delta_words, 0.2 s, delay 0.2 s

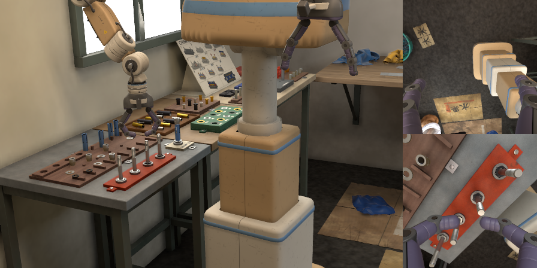R -211 544 1701, 0 100 0, 99 0 16, 26, tips 0 -22 130, 0 21 130. L 232 226 1148, 0 100 0, -84 0 54, 126, tips 0 75 146, 0 -74 147. Base. Camera 641, -1 30 95, 100 3 0

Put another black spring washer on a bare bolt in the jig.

R left 78 down 22 near 27 cw 17 close 1t500500500i500500500 L left 1 near 1
